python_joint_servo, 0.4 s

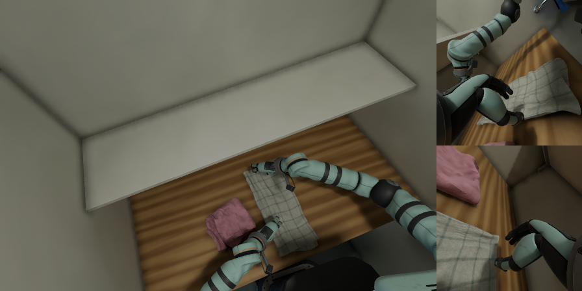R joints 56 20 -48 81 58 -64 14, 558 44 82, 25 1 -97, 50 85 13, 40, tips 12 13 104, 18 66 105, 3 66 105. L joints 15 52 -41 135 53 -53 23, 330 91 67, 15 -24 -96, -52 80 -28, 40, tips 13 -13 104, 18 -66 105, 3 -66 105. Torso joints 281. Base. Camera 182 242 1003, 52 -6 -85, -28 -95 -11
right.servo_j([0.980, 0.342, -0.839, 1.421, 1.019, -1.112, 0.245])
right.gripper.move(0.040)
right.move_thumb(0.012, 0.013, 0.104)
right.move_index(0.018, 0.066, 0.105)
right.move_middle(0.003, 0.066, 0.105)
left.servo_j([0.268, 0.916, -0.716, 2.359, 0.918, -0.927, 0.394])
left.gripper.move(0.040)
left.move_thumb(0.013, -0.013, 0.104)
left.move_index(0.018, -0.066, 0.105)
left.move_middle(0.003, -0.066, 0.105)
torso.move(0.281)
base.move(0.000, 0.000, 0.000)

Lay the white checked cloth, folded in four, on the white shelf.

right.servo_j([0.816, 0.456, -0.777, 1.694, 0.920, -1.228, 0.528])
left.servo_j([0.330, 0.793, -0.692, 2.357, 0.866, -1.253, 0.711])
